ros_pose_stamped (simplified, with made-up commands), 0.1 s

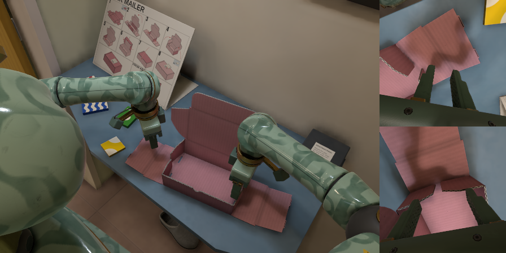R 491 -107 76, -1 1 -100, -100 -4 1, 72. L 472 173 88, 7 -4 -100, 62 78 2, 26. Base. Camera 49 -194 761, 58 34 -74, 53 -85 3
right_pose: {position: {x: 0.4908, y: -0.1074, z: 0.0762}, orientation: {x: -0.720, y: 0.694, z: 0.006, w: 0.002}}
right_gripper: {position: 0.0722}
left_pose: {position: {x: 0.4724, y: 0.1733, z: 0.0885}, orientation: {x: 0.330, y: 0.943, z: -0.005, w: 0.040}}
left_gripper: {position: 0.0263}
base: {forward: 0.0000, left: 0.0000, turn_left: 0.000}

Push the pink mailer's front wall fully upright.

right_pose: {position: {x: 0.4876, y: -0.1092, z: 0.0592}, orientation: {x: -0.720, y: 0.693, z: 0.002, w: 0.006}}
right_gripper: {position: 0.0731}
left_pose: {position: {x: 0.4731, y: 0.2153, z: 0.0783}, orientation: {x: 0.169, y: 0.984, z: -0.003, w: 0.061}}
left_gripper: {position: 0.0164}
base: {forward: 0.0001, left: 0.0000, turn_left: 0.000}
